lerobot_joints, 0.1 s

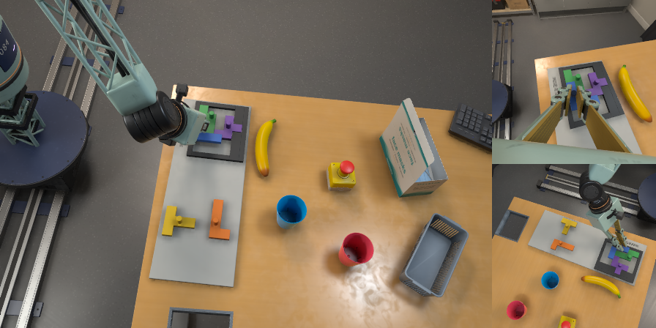R joints 33 51 94 44 53 46, 801 -286 69, 21 53 -83, 93 -37 0, 13. Torso joints 150. Camera 892 -927 1057, 4 47 -88, 100 6 8
{"j1.pos": 33.5, "j2.pos": 50.6, "j3.pos": 94.0, "j4.pos": 43.9, "j5.pos": 52.8, "j6.pos": 45.8, "grip.pos": 8, "t1.pos": 149.6}

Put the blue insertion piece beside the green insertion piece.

{"j1.pos": 33.5, "j2.pos": 50.6, "j3.pos": 94.0, "j4.pos": 44.1, "j5.pos": 52.6, "j6.pos": 45.7, "grip.pos": 0, "t1.pos": 149.7}
